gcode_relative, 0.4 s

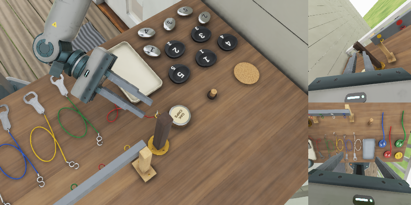R 518 73 1218, 0 0 -100, 0 -100 0, 128. L 589 548 1045, 84 51 -19, 32 -75 -58, 25. Camera 805 421 1594, -35 25 -90, 48 87 6

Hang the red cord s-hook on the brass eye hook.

T2 G91 G1 X-32.2 Y-14.4 Z26.4 A-7.1 B11.4 C-0.5 S52.4
